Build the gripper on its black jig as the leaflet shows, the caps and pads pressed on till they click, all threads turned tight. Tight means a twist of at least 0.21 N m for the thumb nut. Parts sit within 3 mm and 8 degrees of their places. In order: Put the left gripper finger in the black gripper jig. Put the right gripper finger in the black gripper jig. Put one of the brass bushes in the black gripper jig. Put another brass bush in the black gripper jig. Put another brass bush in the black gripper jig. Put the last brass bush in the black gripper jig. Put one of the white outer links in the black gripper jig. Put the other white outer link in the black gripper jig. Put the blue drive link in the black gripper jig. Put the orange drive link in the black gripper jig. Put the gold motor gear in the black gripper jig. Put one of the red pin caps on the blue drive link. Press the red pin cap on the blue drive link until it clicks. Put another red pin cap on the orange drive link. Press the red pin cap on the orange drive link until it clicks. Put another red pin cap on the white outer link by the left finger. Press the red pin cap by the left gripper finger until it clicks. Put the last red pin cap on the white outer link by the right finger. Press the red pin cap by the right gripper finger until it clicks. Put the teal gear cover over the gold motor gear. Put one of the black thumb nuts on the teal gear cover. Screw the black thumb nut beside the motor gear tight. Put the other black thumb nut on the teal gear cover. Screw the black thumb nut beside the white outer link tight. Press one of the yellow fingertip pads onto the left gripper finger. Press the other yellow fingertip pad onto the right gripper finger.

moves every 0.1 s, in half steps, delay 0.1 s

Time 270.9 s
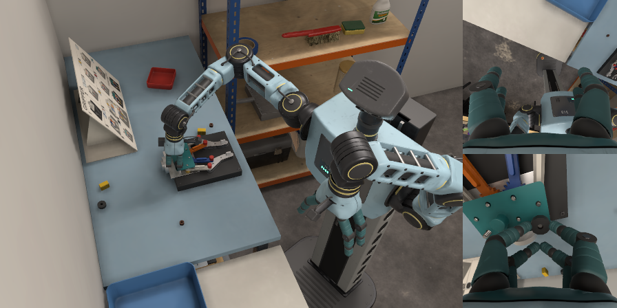C549 R457820515491600501491500400024t519481631i519521631m481507627r481493627e514750569 L557709383500600500435500576112t519566631i519434631m481434631r481566631e622692399

R503498510500568500500t500497500i500503500m500503500r500498500
R503500505500536500500t500495500i500504500m500505501r500495501
Rt500494500i500505500m500512503r500488503
Rt500497500i500502500m500513503r500487503
Rm500511503r500489503
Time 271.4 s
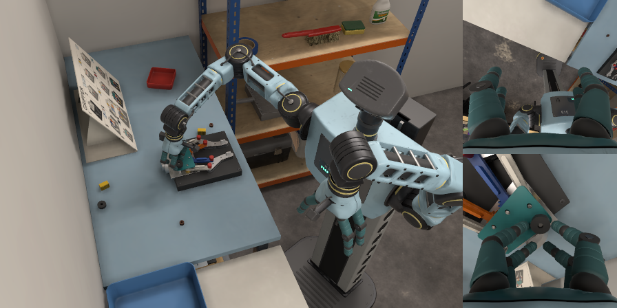C549 R457820516492600503462500408035t519475631i519526631m481517629r481483629e514750569 L557709383500600500435500576112t519566631i519434631m481434631r481566631e622692399

Ri500499500r500493502
R503498498500486500500m500504501r500496501
R502498495500462500500r500497500
R502498487500428500500m500502500
R502498483500390500500
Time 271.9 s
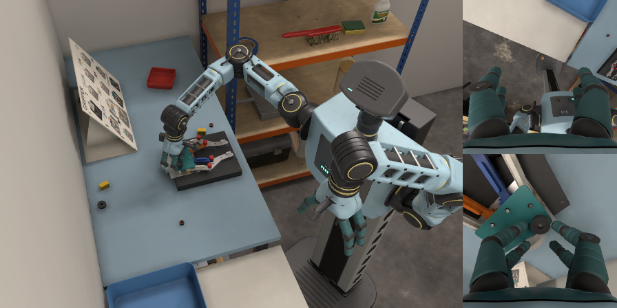C549 R457820515492600502478500402034t519475631i519525631m481524631r481475631e514750569 L557709383500600500435500576112t519566631i519434631m481434631r481566631e622692399

R504498479500364500500
R508498477500350500500
R513498479498344501500
R517498481498342501500
R520498487498342501500
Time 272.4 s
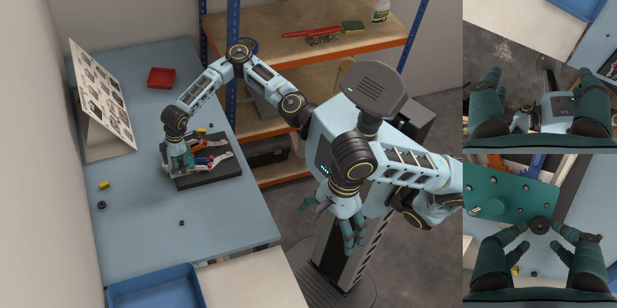C549 R459820511494600494570500429034t519475631i519525631m481525631r481475631e514750569 L557709383500600500435500576112t519566631i519434631m481434631r481566631e622692399

R524498489501342502500
R524498494501342502500e498506501
R526498497501342502500e497510499
R524498503500342500500
R525498509500342500500
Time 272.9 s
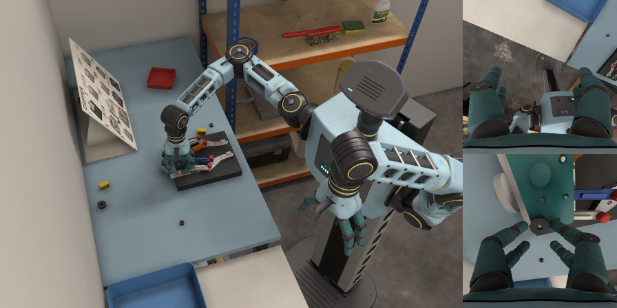C549 R463820510502600492596500529034t519475631i519525631m481525631r481475631e514750569 L557709383500600500435500576112t519566631i519434631m481434631r481566631e622692399

R521498513500342500500
R519498517500340500500
R513498520500340500500t500505500i500494500m500495500r500505500
R510498522500342500500
R505498522500356500500t500505500i500494500m500495500
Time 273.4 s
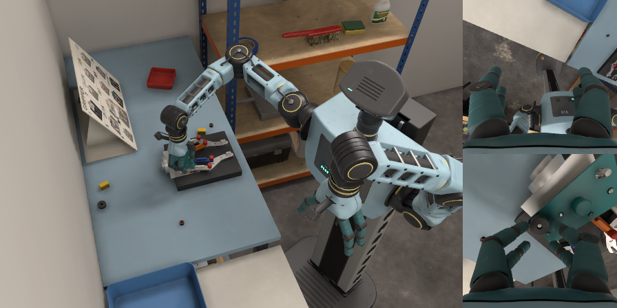C549 R466820513508600498518500598027t519478631i519522631m481522631r481478631e514750569 L557709383500600500435500576112t519566631i519434631m481434631r481566631e622692399

R503498519500378500500t500504500i500496500m500496500r500504500
R501498511t500508497i500486495m500488496r500512496
R504500503500486500500t500517493i500474488m500477490r500523490
R503500494500548500500t500521491i500468483m500473486r500527486
R503498485500600500500t500518492i500471485m500483491r500516491
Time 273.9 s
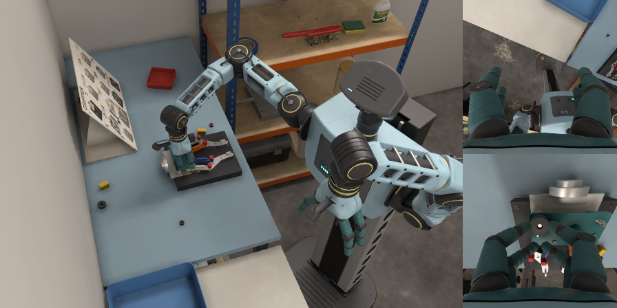C549 R466820515509600502475500597022t519481630i519519631m481505626r481494626e514750569 L557709383500600500435500576112t519566631i519434631m481434631r481566631e622692399

R501498481500634500500t500516494i500474488m500491495r500509496
R497498479500650500500t500514495i500477490m500493497r500507497
R493498479500656500500i500478490m500494497r500506497e499506503
R488498482500658500500t500513495i500479491m500495497r500505497
R485498485500658500500m500495498r500505498
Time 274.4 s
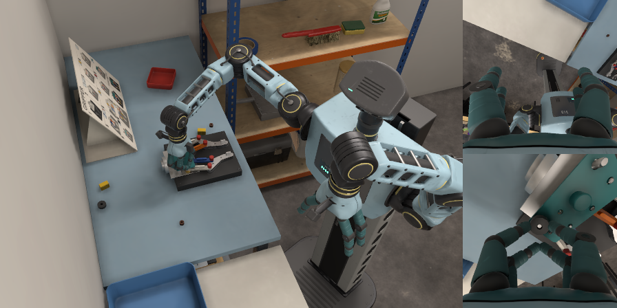C549 R465820511507600494567500574022t518481630i519519631m481506626r481494626e514750569 L557709383500600500435500576112t519566631i519434631m481434631r481566631e622692399

R483498489500658500500t500512496i500479492r500504498
R481498495500660500500
R479498500498660501500
R480498504498660501500
R482498508500658500500
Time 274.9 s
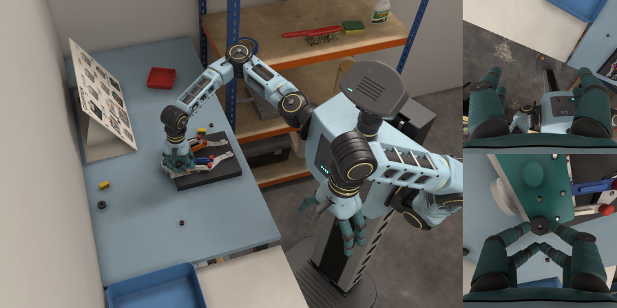C549 R461820510498600491597500474022t518481630i519519631m481506626r481493626e514750569 L557709383500600500435500576112t519566631i519434631m481434631r481566631e622692399

R484498513500658500500i500480492m500496498
R486498517500658500500
R491498521500658500500r500504498
R497498523500658500500t501511496e498506501
R501498522500646500500t500506498i500490497m500498499r500502499
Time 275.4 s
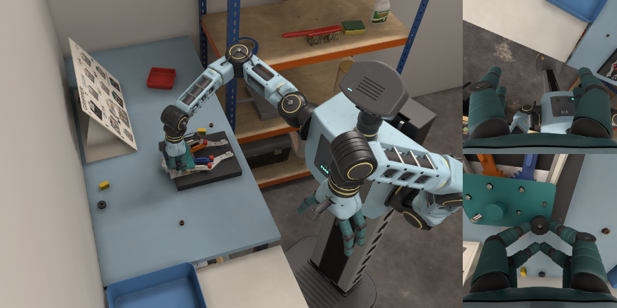C549 R457820513492600498522500402022t518481630i519519631m481506626r481493626e514750569 L557709383500600500435500576112t519566631i519434631m481434631r481566631e623692399

R503498519500622500500t499500500i500499500m500499500r500501500
Rt500498500i500502500m500502500r500498500
R504496503501514502500t500496500i500504500m500504500r500496500
R501496493501452502500t500495500m500505500r500495500
R501498486500400500500t500498500
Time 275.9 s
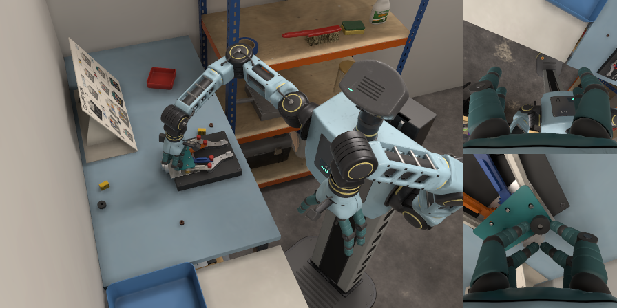C549 R457820515491600502479500402031t518476630i519523631m481510627r481490626e514750569 L557709383500600500435500576112t519566631i519434631m481434631r481566631e622692399

R504498479500368500500m500509502r500492502
R508498477500350500500t501500500m500511503r500490503
R513498479501344502500i500501500m500511504r500490504
R517498481498342501500r500492503
R521498484500342500500t500499501m500505502
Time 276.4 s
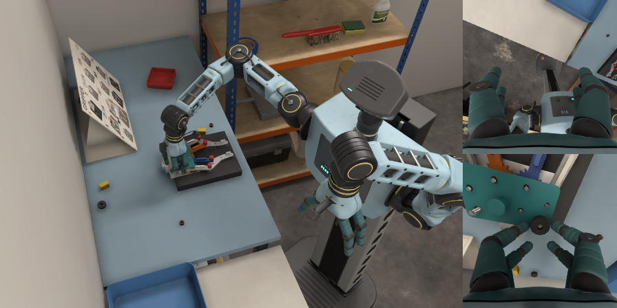C549 R459820511494600494570500428033t519476630i519525631m481522630r481478630e514750569 L557709383500600500435500576112t519566631i519434631m481434631r481566631e622692399

R524498489500342500500
R524498494500342500500m500502500e498506501
R525498500498342501500r500499500e501506502
R525498504498342501500e500506500
R524498510501340502500
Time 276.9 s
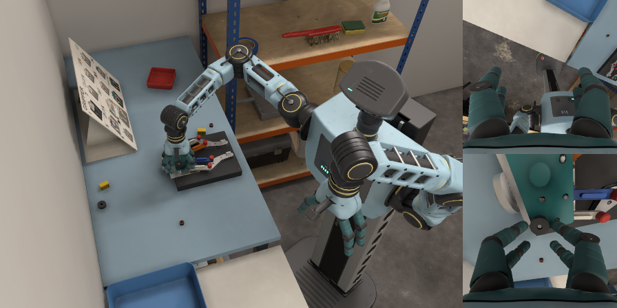C549 R463820510503600491596500529034t519475631i519525631m481525631r481475631e514750569 L557709383500600500435500576112t519566631i519434631m481434631r481566631e622692399

R521498513501340502500
R518498515500340500500
R514498517500342500500t500506500i500494500m500495500r500505500
R510498522500342500500
R505498522500356500500t500506500i500494500m500495500
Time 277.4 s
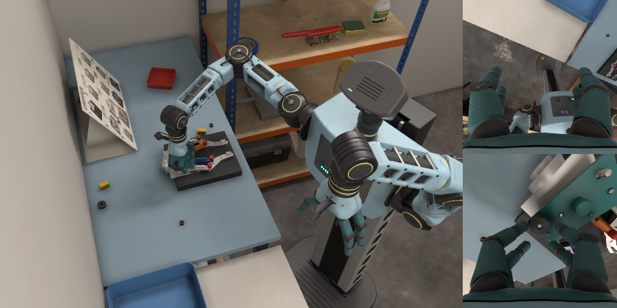C549 R466820513508600498518500598026t519479631i519522631m481522631r481478631e514750569 L557709383500600500435500576112t519566631i519434631m481434631r481566631e622692399

R503498519500378500500t500501499i500498499m500499500r500501500
R501498513500412500500t500510496i500486495m500488496r500512496
Rt500518493i500474489m500477490r500524490
Rt500522491i500468484m500472486r500528486
Rt500520491i500470485m500482490r500518490
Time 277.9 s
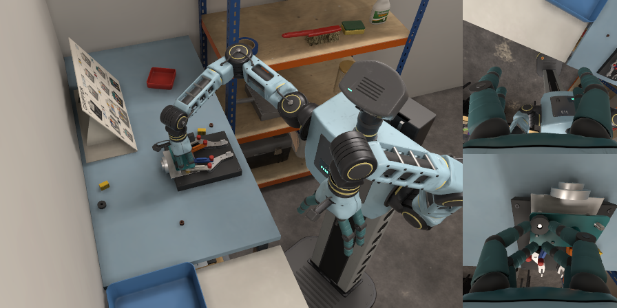C549 R466820516508600503460501592022t519481631i519519631m481506626r481495626e514750568 L557709383500600500435500576112t519566631i519434631m481434631r481566631e622692399

R503496501501498502500t500519493i500472487m500489495r500510495
Rt500516494i500476490m500492497r500507497
Rt500515495i500478491m500494498r500505498
R504498500500504500500t500513496i500480493m500497499r500503499
R505498497500524500500t500512496i500482493m500498499r500502499
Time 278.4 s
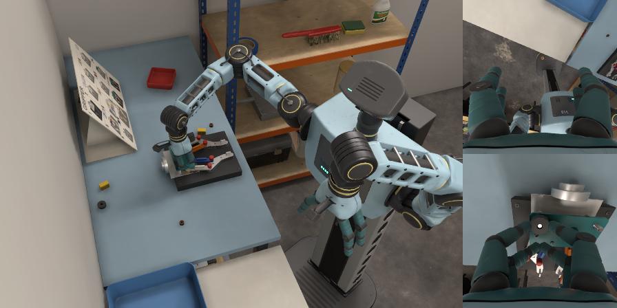C549 R466820516508600504460500592022t519481631i519519631m481506627r481494626e514750568 L557709383500600500435500576112t519566631i519434631m481434631r481566631e622692399

R505500493500552500500i500483494m500499500r500501500
R505500488500590500500t500511497i500484494m500499500r500501500
R504500482500624500500t500510497i500485495m500501500r500500501
R500500479500644500500i500486495r500499500
R496500480500654500500t500509497m500501500r500499500e499506503
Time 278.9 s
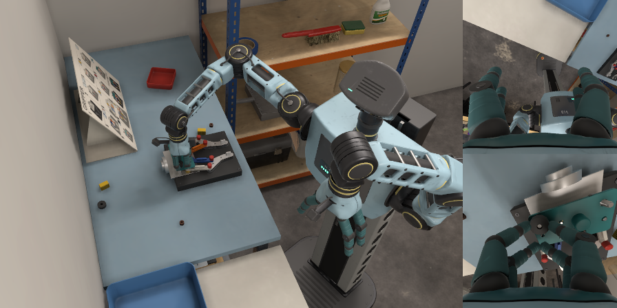C549 R466820513508600498519500598023t519480631i519519631m481508627r481493627e514750568 L557709383500600500435500576112t519566631i519434631m481434631r481566631e622692399

R490498483500658500500t500509498i500487496e501506502
R487498484498658501500e501506502
R484500488498660501500t500511497i500486495m500499500r500501500
R482500492500660500500t500510497
R480500497500660500500t500509497i500487495m500501500r500499500
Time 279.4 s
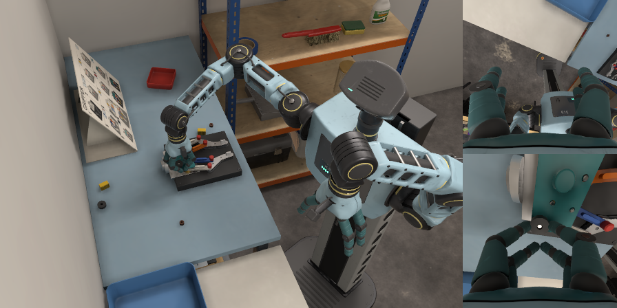C549 R463820510502600492596500528023t518480631i519519631m481508627r481492627e514751569 L557709383500600500435500576112t519566631i519434631m481434631r481566631e623692399

R479500503500658500500t500508498i500489497m500502501r500498501
R481498506498658501500m500503501r500497501
R482498512498658501500
R485498515498658501500t500507498i500489497m500502501
R488500520500658500500i500490497m500502501r500498501
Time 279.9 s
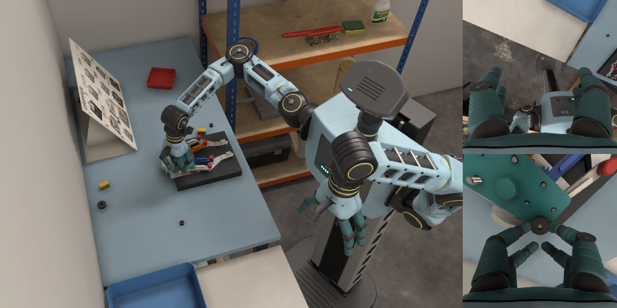C549 R458820511494600494569500428023t518481631i519520632m481510628r481490628e514750569 L557709383500600500435500576112t519566631i519434631m481434631r481566631e623692399

R494500522500658500500t500506499
R497500523500656500500t500504499i500492498
R502498520498636501500t500501500i500497500m500500499r500500499
R504500516500604500500t500499500i500501500
R504500507500544500500t500497500i500503500m500503500r500498500
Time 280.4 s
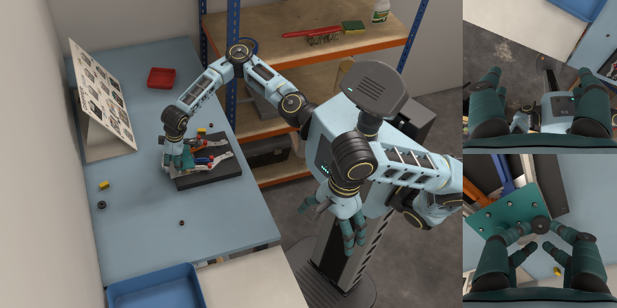C549 R457820515492600502477500403025t518480631i519522632m481511628r481489628e514750569 L557709383500600500435500576112t519566631i519434631m481434631r481566631e622692399

R501500497501484502500t500494500i500504500m500505501r500495501
R500498488501422502500i500505499m500510502r500490502e498508501
R503498480500380500500i500502499m500510502r500490502
R508498477500356500500t501499500m500508502r500492502
R511498478500346500500i500499500m500505501r500495501
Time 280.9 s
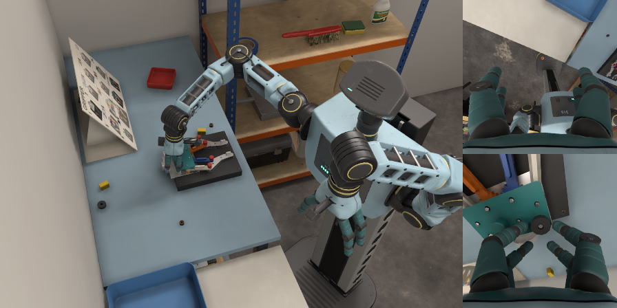C549 R457821513492600498523500403035t518475632i519526631m481522630r481479630e514750569 L557709383500600500435500576112t519566631i519434631m481434631r481566631e622692399

R514498481500344500500r500497501
R518498483500342500500
R523498487500342500500
R525498491500342500500r500499500
R526498497500342500500
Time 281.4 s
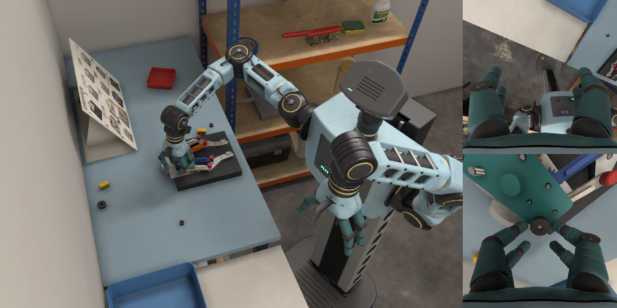C549 R461821510498600492597500475035t519475632i519525631m481524631r481476631e514750569 L557709383500600500435500576112t519566631i519434631m481434631r481566631e622692399

R525498500498340501500
R523498508500340500500
R521500513500340500500
R520498516500342500500
R517498518500342500500t500506500i500494500m500496501r500505500e498506501
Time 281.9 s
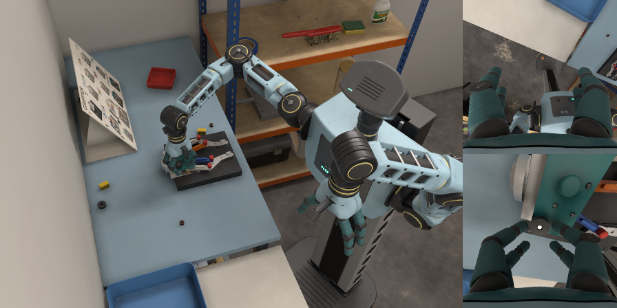C549 R465821511507600495566500575035t519475632i519526631m481524631r481475631e514750568 L557709383500600500435500576112t519566631i519434631m481434631r481566631e622692399

R512498521500342500500e501506502
R507498521500346500500t500506500i500494500m500495500r500505500e498510501
R504498520500366500500t500501500i500494500m500494500r500505500e499504498
R502498515500394500500t500500499i500499500m500494500r500505500
R501498511500432500500m500495500r500505500
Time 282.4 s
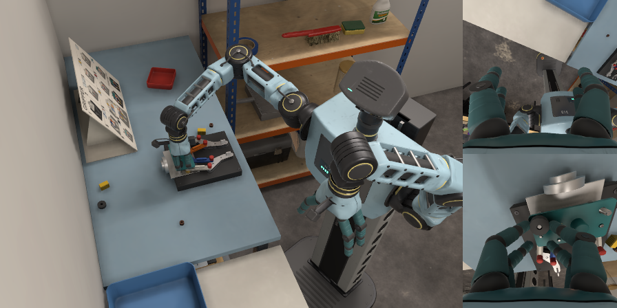C549 R466820515508600502474500597026t519478632i519520632m481517631r481482631e514751569 L557709383500600500435500576112t519566631i519434631m481434631r481566631e622692399

Rm500494500r500505500
Rm500494500r500505500
Rm500494500r500505500
Rm500494500r500505500
Rm500494500r500505500
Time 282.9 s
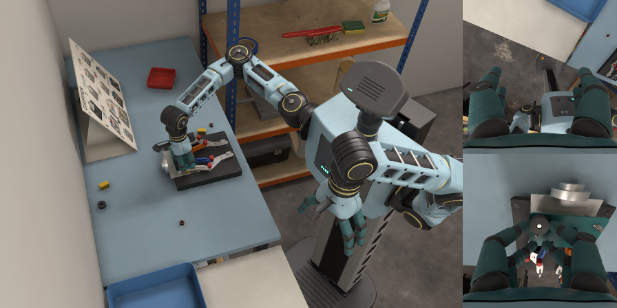C549 R466820516508600503460500592027t519478631i519521632m481509631r481489631e514751569 L557709383500600500435500576112t519566631i519434631m481434631r481566631e622692399

Rm500495500r500505500
Rr500505500
Rt500509497i500485495m500488493r500512494
Rt500518494i500472488m500476485r500523486
Rt499524489i500464480m500468476r500531477
